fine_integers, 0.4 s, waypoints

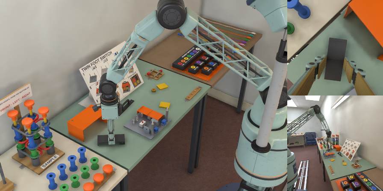R 691 448 41, -1 -1 -100, 64 -77 0, 57. Base. Camera -326 1623 1443, 46 -66 -59, -82 -57 1
69144,44789,4135,29503,10708,-102,5656,0,0,0

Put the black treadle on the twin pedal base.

67479,39779,8805,30311,8043,-134,4697,3,59,1
